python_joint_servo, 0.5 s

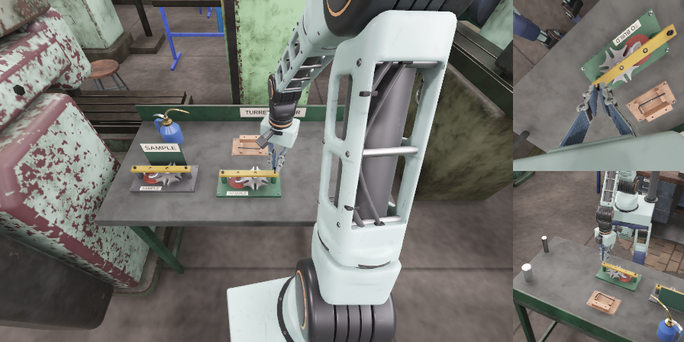R joints 10 24 8 117 -5 39 -146, 454 -23 110, 1 0 -100, 54 84 1, 8. Torso joints 408. Base. Camera -6 122 678, 61 -11 -78, -17 -98 0
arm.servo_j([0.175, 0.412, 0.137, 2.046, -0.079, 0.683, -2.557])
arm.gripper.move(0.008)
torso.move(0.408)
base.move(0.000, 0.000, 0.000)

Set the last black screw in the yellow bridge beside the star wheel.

arm.servo_j([0.173, 0.436, 0.134, 2.047, -0.085, 0.658, -2.551])
arm.gripper.move(0.000)
